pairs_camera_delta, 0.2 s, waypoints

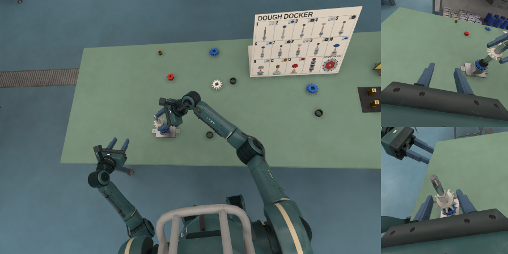R -140 -22 1021, -69 40 61, -24 -91 33, 57. L -312 64 1022, 17 -63 76, 99 9 -14, 48. Base. Camera 1074, -13 -30 -94

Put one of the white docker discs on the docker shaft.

R: position x=+5 y=+11 z=+33 rotation rx=+0.2 ry=+0.2 rz=+0.4 grip=-10 | L: position x=+0 y=+0 z=+0 | base forward=+0 left=+0 turn_left=+0.0
